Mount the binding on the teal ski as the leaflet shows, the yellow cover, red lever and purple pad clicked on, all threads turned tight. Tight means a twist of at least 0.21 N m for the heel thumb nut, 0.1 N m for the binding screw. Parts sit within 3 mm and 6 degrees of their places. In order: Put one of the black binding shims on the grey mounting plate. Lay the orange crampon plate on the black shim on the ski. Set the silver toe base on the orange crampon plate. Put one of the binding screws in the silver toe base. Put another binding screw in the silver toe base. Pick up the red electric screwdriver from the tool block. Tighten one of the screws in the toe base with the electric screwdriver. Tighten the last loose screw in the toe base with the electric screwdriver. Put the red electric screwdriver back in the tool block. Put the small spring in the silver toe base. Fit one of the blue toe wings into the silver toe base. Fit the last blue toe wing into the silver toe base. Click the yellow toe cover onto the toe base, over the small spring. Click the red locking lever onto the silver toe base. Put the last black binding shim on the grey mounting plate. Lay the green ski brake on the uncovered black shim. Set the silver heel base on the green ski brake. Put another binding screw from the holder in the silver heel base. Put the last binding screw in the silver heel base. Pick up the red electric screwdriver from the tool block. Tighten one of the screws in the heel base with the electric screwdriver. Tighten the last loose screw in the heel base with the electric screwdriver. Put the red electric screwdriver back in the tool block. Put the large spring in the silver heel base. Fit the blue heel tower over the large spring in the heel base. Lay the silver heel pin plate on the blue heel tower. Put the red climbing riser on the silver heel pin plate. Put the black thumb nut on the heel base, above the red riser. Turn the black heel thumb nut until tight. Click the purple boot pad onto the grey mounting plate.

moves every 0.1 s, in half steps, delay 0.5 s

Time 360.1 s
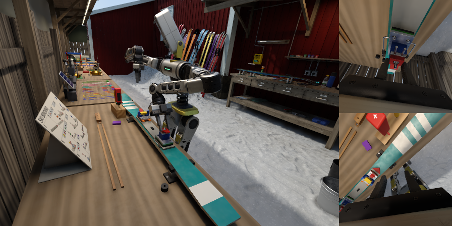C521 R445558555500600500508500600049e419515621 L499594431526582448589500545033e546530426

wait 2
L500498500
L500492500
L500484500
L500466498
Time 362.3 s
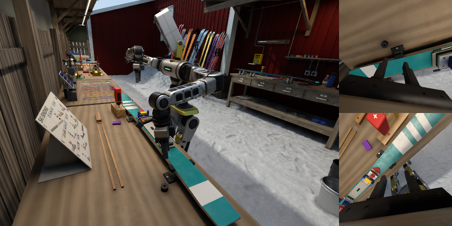C521 R445558555500600500508500600049e419515621 L501600380512599501500499600041e547531427

L498508500498498500500
hold
hold
L502512498
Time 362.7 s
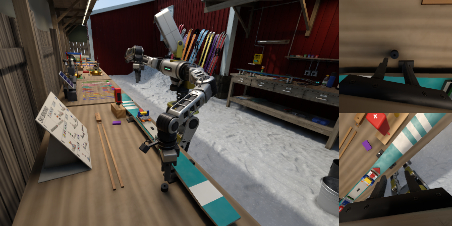C521 R445558555500600500508500600049e419515621 L500613372500600501475500597041e541536426

L502526498
L500542498
L500550498
L500546500
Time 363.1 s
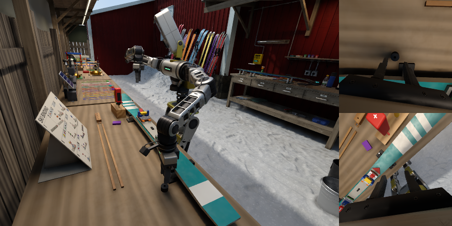C521 R445558555500600500508500600049e419515621 L500614372500600500474500597041e541536426

L500534500
L500518500
hold
hold
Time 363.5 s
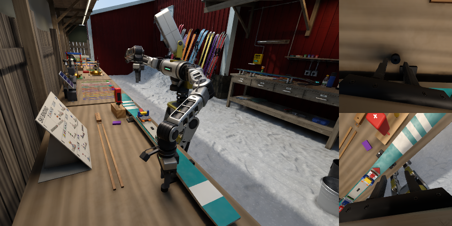C521 R446558555500600500508500600049e419515621 L500621371500600500474500597041e539539427

L500498500500500500460
hold
hold
hold
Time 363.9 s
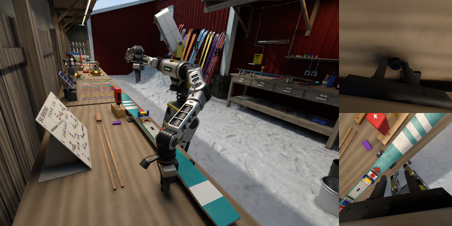C521 R445558555500600500508500600049e419515621 L500627371500600500474500597041e536543427

hold
hold
L500492500
L500476502500502500500
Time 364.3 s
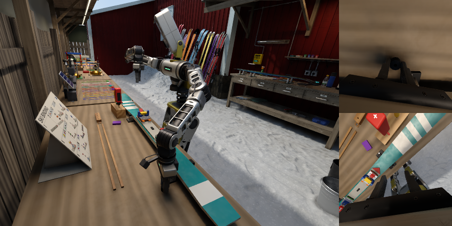C521 R445558555500600500508500600049e419515621 L500627371500600500475500597029e536543427

L501444506500512500500
L500412516500522500500
L499392538502530500500
L498388561502536500500
L496398581500540500500
L494412598500542500500
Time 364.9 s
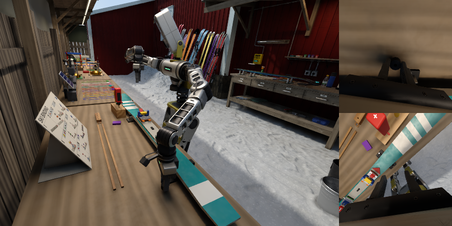C521 R445558555500600500508500600049e419515621 L500621372500600500478500598029e539539427

L494428612502544500500
L495442622502544500500
L495458630502542498500
L495472630502540498500
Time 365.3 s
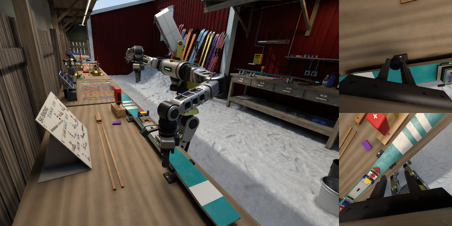C521 R445558555500600500508500600049e419515621 L500598384500600499503501600029e556531428

L493486622502534500500
L496500607504528499500
L496508577504520499500
L498512547502512500500
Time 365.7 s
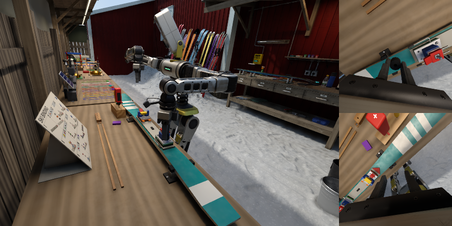C521 R445558555500600500508500600049e419515621 L499586405499600499531501595029e565530431

L499510522
L499506508
hold
hold
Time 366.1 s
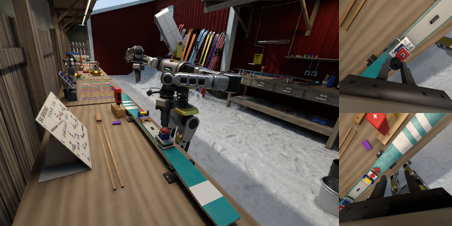C521 R446558555500600500508500600049e419515621 L498583429500600499552501585029e570530433

L500506498502500500500
L500514498
L500518500
L500516500
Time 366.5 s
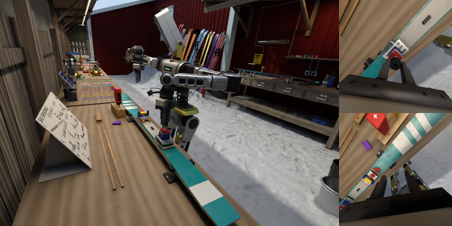C521 R446558555500600500508500600049e419515621 L498585433500600499555501584029e570530433

L500516500
L500518500
L500512500
hold
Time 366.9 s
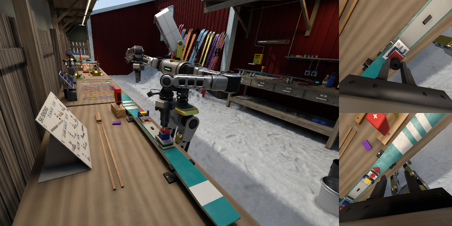C521 R445558555500600500508500600049e419515621 L498587433500600500555500584029e570531433

hold
L500502498500538500500
L500502498500578500500
L500502498500604500500
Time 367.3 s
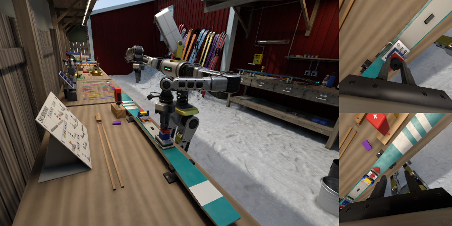C521 R445558555500600500508500600049e419515621 L498590433500600500555500584029e570531433

L500502498500616500500
L500502498500622500500
L500502498500622500500
L498502498500622502500
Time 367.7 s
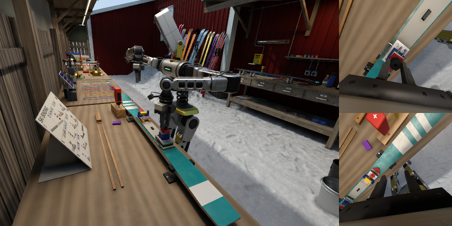C521 R446558555500600500508500600049e419515621 L498590433500600500575500566029e570531433

L498502498500624502500
L498502498500624500500
L498502498500624502500
L498502498500624502500
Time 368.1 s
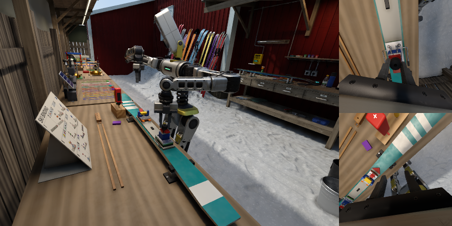C521 R446558555500600500508500600049e419515621 L498590433500600500600500497029e570531433

L498502498500622500500
L498502500500622500500
L498502500502624502500
L498502500502624500500
